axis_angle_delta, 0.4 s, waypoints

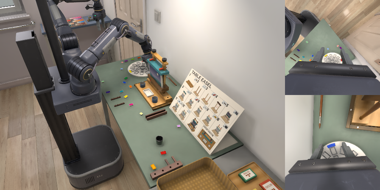R 614 16 71, 23 -18 -96, -96 -22 -18, 63. L 333 335 331, 1 0 -100, 71 70 1, 54. Base. Camera -22 -1257 911, 31 73 -62, 91 -41 -4

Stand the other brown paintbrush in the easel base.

right position: 4.5 -10.1 0.3; rotation: -0.98 0.03 0.19 27.1
left position: 0.0 0.0 0.0
base: 0.0 0.0 0.0
